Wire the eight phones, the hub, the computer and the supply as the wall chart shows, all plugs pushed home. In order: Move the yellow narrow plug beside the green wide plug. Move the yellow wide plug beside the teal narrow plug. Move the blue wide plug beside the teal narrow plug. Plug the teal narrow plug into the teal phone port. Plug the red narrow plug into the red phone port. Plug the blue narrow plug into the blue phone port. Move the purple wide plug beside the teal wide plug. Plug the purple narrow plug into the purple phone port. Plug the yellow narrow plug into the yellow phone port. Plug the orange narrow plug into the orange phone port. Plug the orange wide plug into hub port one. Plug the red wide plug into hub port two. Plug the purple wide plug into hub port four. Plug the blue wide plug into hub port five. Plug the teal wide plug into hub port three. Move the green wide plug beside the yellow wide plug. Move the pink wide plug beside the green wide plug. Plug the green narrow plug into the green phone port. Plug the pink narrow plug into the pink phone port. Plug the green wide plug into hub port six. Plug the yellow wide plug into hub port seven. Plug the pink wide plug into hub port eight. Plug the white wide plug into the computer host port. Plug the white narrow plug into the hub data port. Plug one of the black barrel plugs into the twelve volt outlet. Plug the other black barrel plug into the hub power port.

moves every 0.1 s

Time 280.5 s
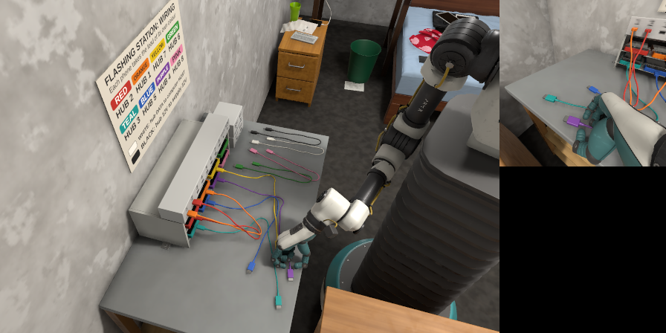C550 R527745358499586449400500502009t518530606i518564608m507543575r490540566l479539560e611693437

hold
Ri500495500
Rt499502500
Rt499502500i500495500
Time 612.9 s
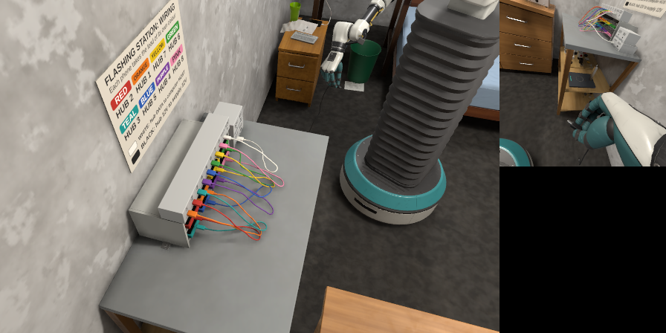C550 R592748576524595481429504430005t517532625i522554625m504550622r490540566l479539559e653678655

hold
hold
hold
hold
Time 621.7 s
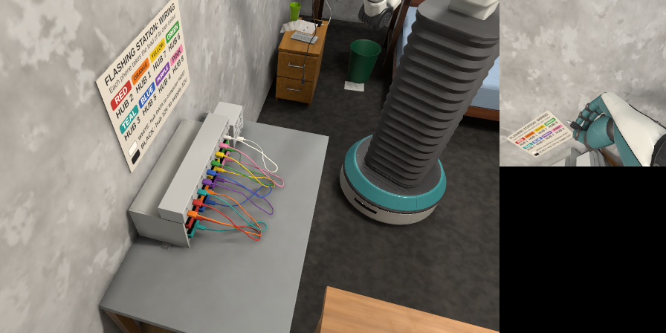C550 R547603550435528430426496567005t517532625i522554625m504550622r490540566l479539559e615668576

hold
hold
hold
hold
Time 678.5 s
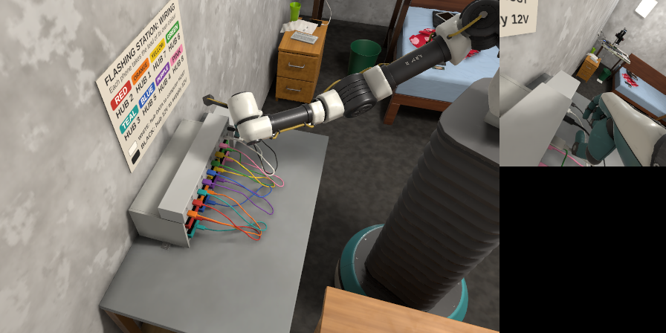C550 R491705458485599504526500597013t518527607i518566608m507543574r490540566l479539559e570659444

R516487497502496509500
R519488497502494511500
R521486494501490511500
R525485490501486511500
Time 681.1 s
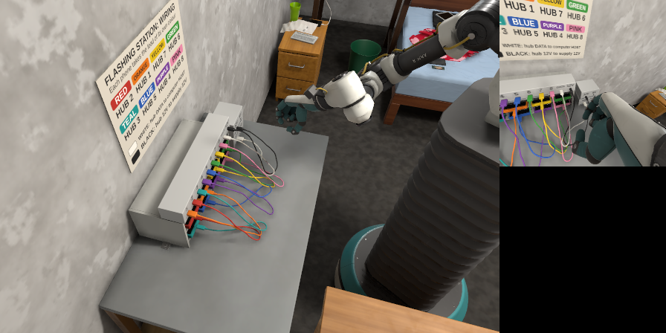C550 R523685439463589475444500583011t518529606i518565608m507543574r490540566l479539559e600675488

hold
hold
hold
hold
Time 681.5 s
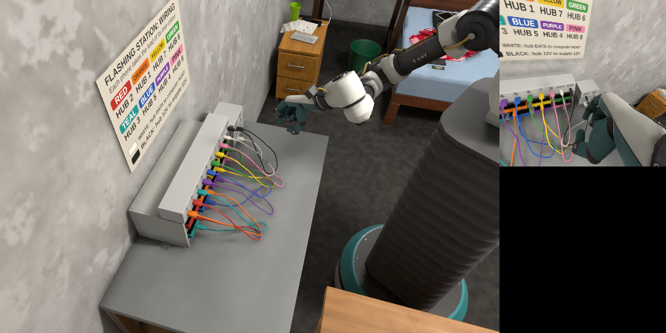C550 R523685439463589475444500583011t518529606i518565608m507543574r490540566l479539559e600675488

done
